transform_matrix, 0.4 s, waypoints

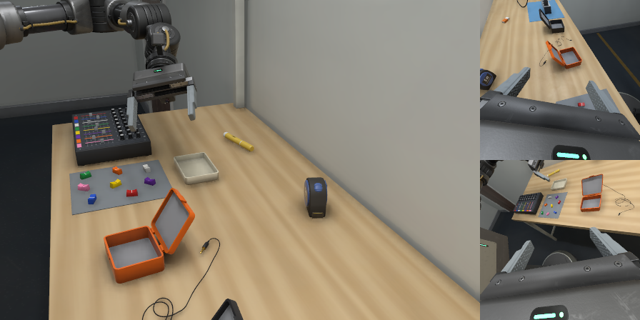R 450 -118 1078, 6 81 -58, 93 -26 -28, 110. L 556 329 974, 43 -74 -52, -90 -39 -19, 110. Camera 1036 -353 1276, -37 82 -43, 91 41 -1
right matrix: 0.376 0.925 0.056 0.450 0.523 -0.261 0.811 -0.118 0.765 -0.275 -0.582 1.078; gripper: 0.110
left matrix: 0.058 -0.901 0.431 0.556 -0.551 -0.388 -0.738 0.329 0.832 -0.195 -0.519 0.974; gripper: 0.110

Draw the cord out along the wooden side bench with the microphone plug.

left matrix: 0.022 -0.931 0.363 0.578 -0.602 -0.303 -0.739 0.317 0.798 -0.203 -0.567 0.965; gripper: 0.088
